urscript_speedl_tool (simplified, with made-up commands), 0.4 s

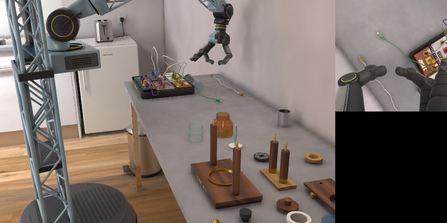R 243 431 1951, -16 97 -21, -93 -7 35, 20, tips 0 -23 158, 30 125 157, 0 20 160, -30 125 157. Base. Camera 599, -1 33 94, 100 3 0

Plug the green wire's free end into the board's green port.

speedl(in_tool([0.152, -0.070, 0.172, 0.39, 0.46, -1.13]), a=5)
rq_move(221)
set_thumb([0.000, 0.000, 0.000])
set_index([0.000, 0.000, 0.000])
set_middle([0.000, 0.000, 0.000])
set_ring([0.000, 0.000, 0.000])
set_base([0.000, 0.000, 0.000])
